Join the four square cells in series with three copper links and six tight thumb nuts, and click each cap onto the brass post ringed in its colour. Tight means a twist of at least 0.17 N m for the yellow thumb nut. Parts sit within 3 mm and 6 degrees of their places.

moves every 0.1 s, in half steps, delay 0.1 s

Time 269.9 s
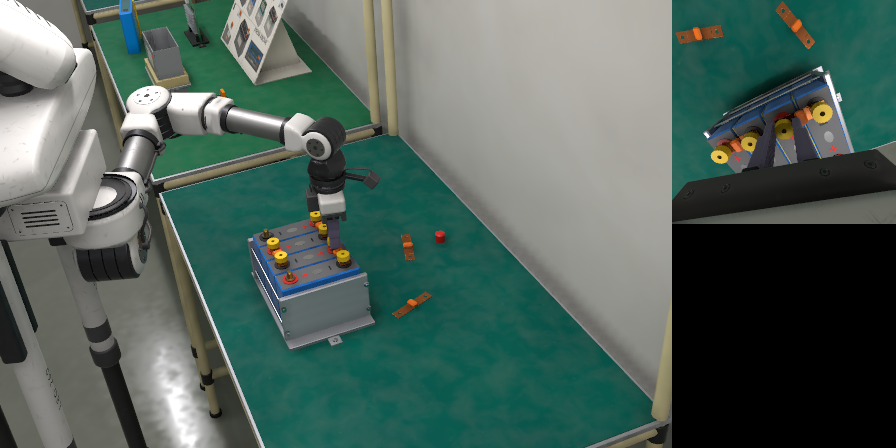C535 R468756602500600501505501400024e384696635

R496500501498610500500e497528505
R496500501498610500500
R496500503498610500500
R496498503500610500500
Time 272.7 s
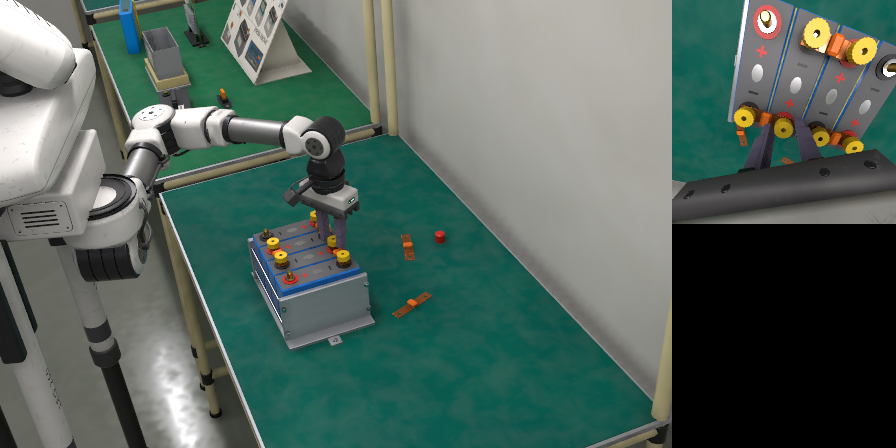C535 R468756603500600500411500545030e384705636

R500500500500390500500
R500500500500390500500
R500500500500390500500e498488498
R500500500500392502500
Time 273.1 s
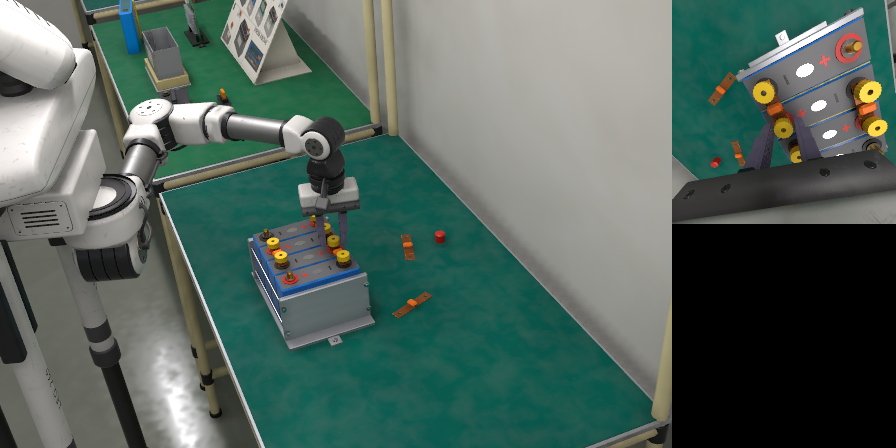C535 R468756603500600500403500475030e384702636

R498500500500390502500
R500500500502390500500e500486498
R500500500502390500500
R500500500500390500500
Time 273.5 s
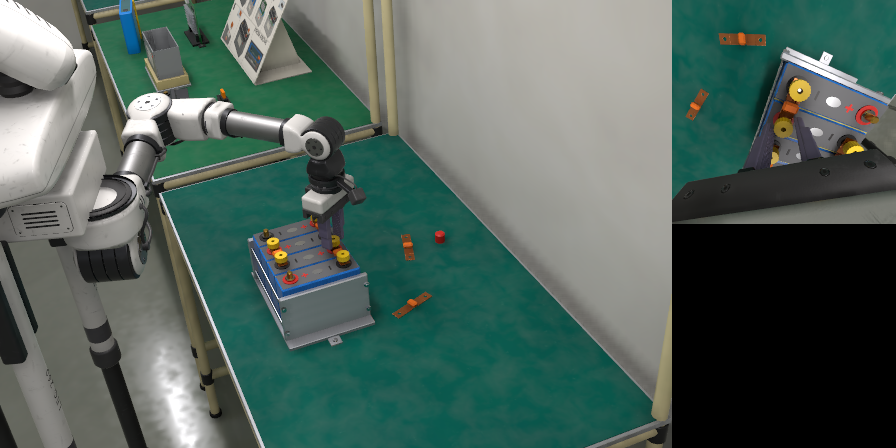C535 R468756603500600500452500412030e384699635

R500500502500390500500
R500500500500390500500
R500498500500390502500
R500498500500390500500e499480496
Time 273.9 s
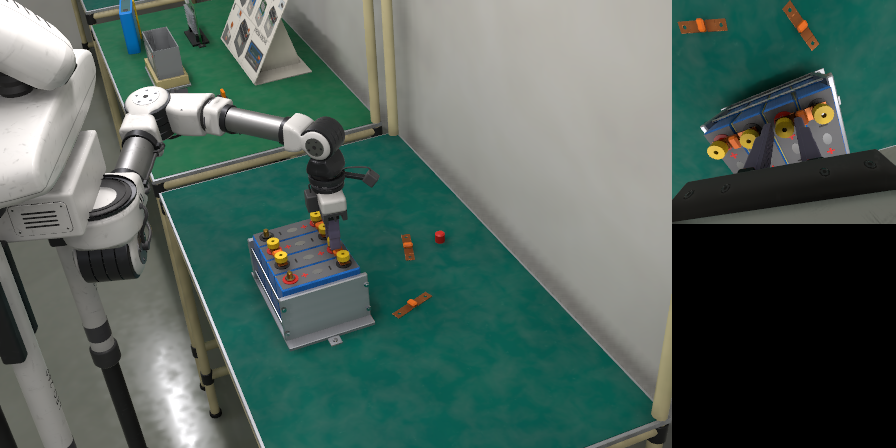C535 R468756603500600500532500405030e383695635

R500500500500390500500
R498500500500390500500
R500500500500390502500
R500500500500392502500e503482495
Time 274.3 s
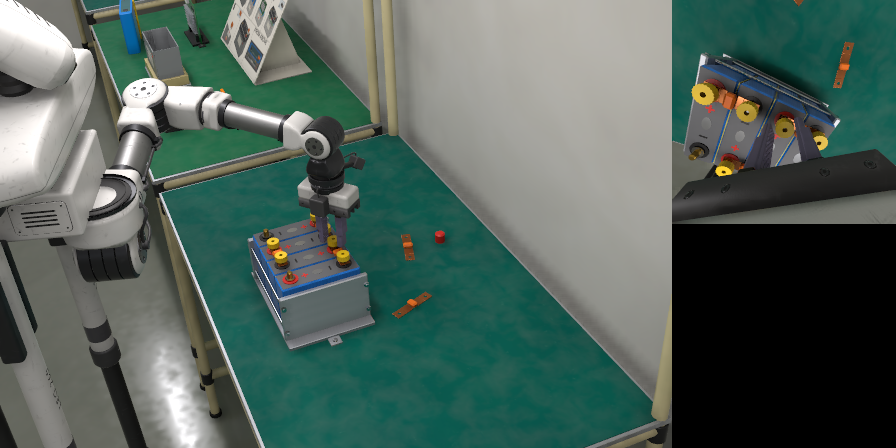C535 R468756603500600500595500469030e383688633

R500500500500392502500
R500500500502390500500
R500500500502390500500
R500500500500398500500
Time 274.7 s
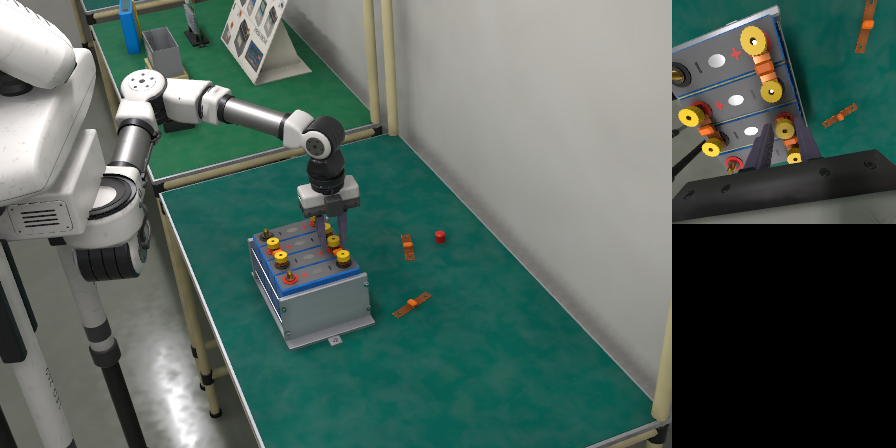C535 R468756603500600500588500548030e383683632

R500500500500436500500
R500500500500476500500
R500500500
R500500500500500500483
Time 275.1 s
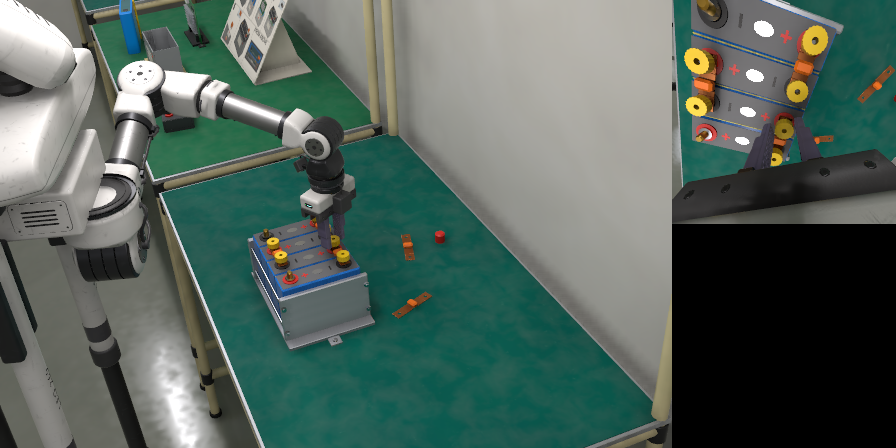C535 R468756603500600500563500578030e384680631

hold
hold
hold
hold
hold
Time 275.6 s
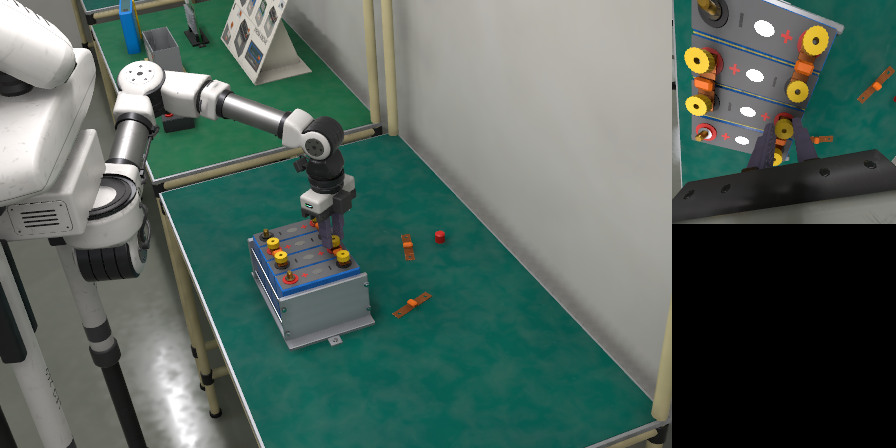C535 R468756603500600500563500578024e384680631

hold
hold
R500500500500546500500
R500500500500592500500
R500500500500608500500e498538513
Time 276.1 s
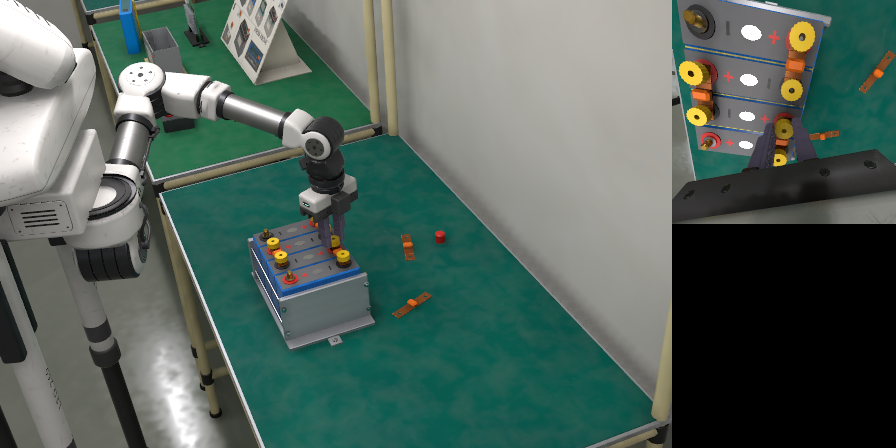C535 R468756603500600500579500561024e384681631

R500500500500610500500
R498500500498610500500
R498500498498610500500
R498500498500610500500
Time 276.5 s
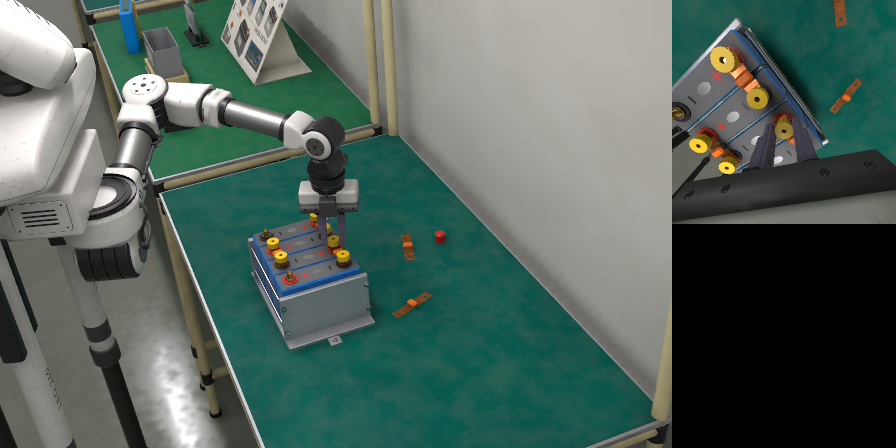C535 R468756603500600500597500474024e384690633

R498500498500610500500
R498500498498610500500
R496500499498610500500
R496500499498610500500
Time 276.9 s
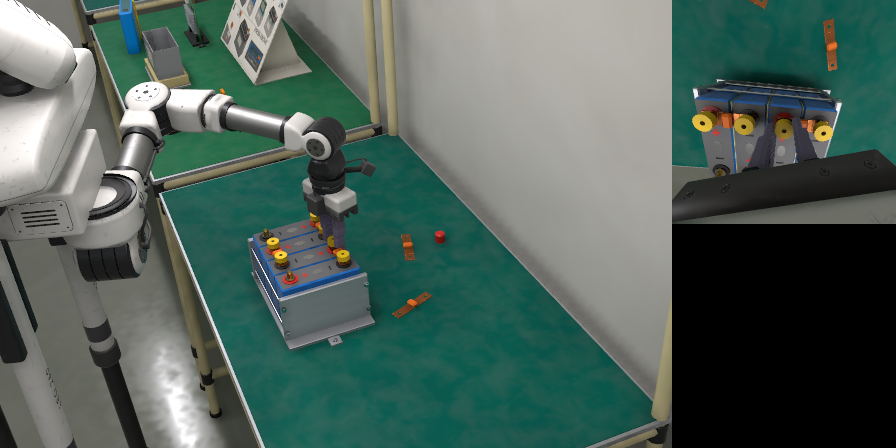C535 R468756603500600501556500417024e384693634

R496500501498610500500
R496498501498610500500e499528504
R496498501498610500500
R496498501498610500500
